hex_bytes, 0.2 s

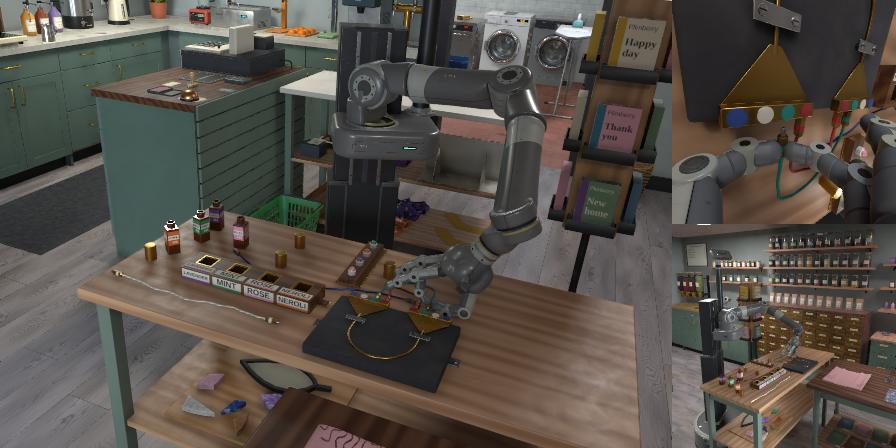R 239 711 1120, -50 85 20, -79 -53 31, 2, tips 0 -15 158, 30 95 177, 0 10 160, -30 94 176. Base. Camera 746, 2 42 91, 100 -5 0

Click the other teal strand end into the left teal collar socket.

8067FC80A800800800FFF800800800800800800800800800800800800800800800
